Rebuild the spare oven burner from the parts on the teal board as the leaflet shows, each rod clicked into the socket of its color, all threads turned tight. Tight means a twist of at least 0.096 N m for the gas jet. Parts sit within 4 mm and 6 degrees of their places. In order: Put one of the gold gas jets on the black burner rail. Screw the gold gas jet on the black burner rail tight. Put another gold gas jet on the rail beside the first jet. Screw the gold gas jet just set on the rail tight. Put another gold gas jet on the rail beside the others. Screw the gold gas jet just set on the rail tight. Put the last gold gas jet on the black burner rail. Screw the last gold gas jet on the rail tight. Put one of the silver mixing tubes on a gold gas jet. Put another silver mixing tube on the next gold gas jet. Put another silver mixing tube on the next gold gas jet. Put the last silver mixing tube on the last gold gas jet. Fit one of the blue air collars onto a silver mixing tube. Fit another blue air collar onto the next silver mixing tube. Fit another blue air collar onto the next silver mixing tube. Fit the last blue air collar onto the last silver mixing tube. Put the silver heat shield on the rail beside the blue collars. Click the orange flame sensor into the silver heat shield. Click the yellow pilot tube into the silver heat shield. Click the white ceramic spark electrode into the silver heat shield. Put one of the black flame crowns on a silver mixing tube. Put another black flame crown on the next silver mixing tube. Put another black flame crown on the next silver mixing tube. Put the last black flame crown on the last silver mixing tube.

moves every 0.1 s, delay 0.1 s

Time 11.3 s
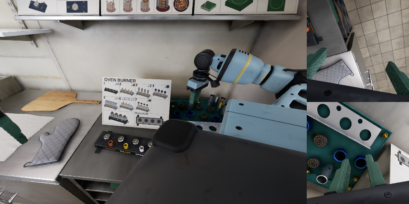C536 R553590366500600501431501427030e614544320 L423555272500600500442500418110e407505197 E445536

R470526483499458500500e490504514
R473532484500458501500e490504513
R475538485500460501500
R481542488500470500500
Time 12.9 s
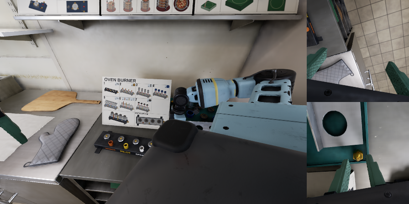C536 R535627355500600500497500400030e604547332 L424555272500600500442500418110e408505197 E445536

R501509499500511500500
R500512500500504500500
R500509500
R500505500500500500470
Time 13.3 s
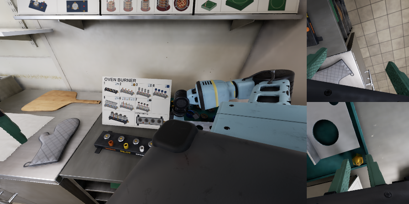C536 R535631355500600500483500402030e603547333 L424555272500600501442500418110e408505197 E445536

hold
hold
hold
hold
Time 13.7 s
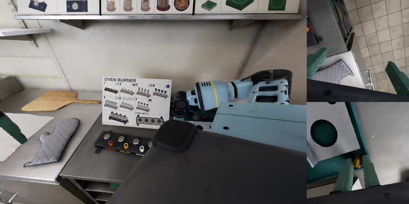C536 R535631355500600500483500402018e603547333 L424555272500600500442500418110e408505197 E445536

hold
R499490500
R497479498500498500500
R491473493500488500500
R484472487500477500500
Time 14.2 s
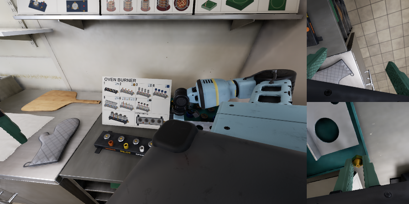C536 R534624353500600500490500400018e604546332 L424555272500600500442500418110e408505197 E445536

R477476483500468500500
R473483481500463500500
R472489479499461500500
R472492479499462500500
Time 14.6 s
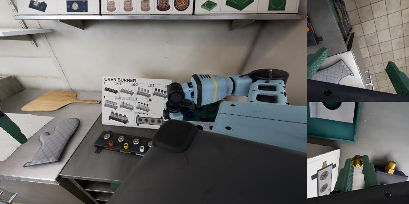C536 R523616345500600500542500409018e598548337 L424555272500600500442500418110e408505197 E445536

R472494479500462500500
R472496479500461501500
R472498478499462501500
R471500478499464500500
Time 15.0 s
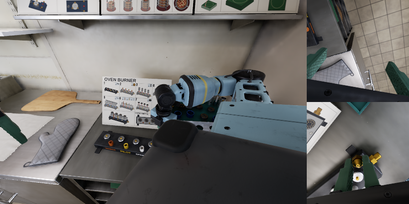C536 R511614336500600500585500448018e587552345 L424555272500600500442500418110e408505197 E445536

R474502480500470500500e467508516
R479505484500478500500e472505512
R486507490500488501500
R493509494
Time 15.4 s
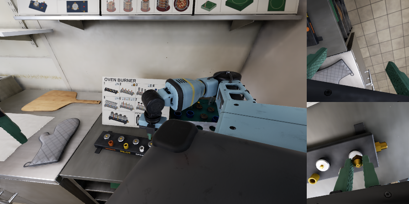C536 R501616329500600500598500480018e575555351 L423555272500600500442500418110e408505197 E445536

R497506497
hold
R500500500500500500500
hold
R500500500
R499502500
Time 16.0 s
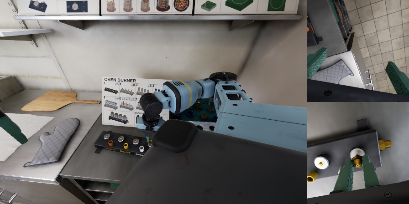C536 R500618329500600500598500480018e574556352 L423555272500600500442500418110e408505197 E445536

R499504501
R500505501
R500505500
R500506500
